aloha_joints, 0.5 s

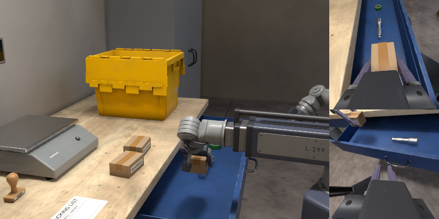R joints 5 3 5 47 -84 -62, 494 -32 176, 16 72 -68, 84 -45 -28, 20. L joints 42 13 8 44 -88 -88, 479 335 165, 49 -49 -72, -71 -70 0, 60. Torso joints 595. Camera -443 971 673, 84 -46 -28, -48 -88 -1
[0.734, 0.013, 0.008, 0.766, -1.538, -1.537, 0.75, 0.083, 0.003, 0.005, 0.824, -1.472, -1.084, 0.25, 0.595]

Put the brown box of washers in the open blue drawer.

[0.735, 0.014, 0.008, 0.768, -1.539, -1.538, 0.62, 0.083, 0.003, 0.005, 0.824, -1.472, -1.084, 0.25, 0.537]
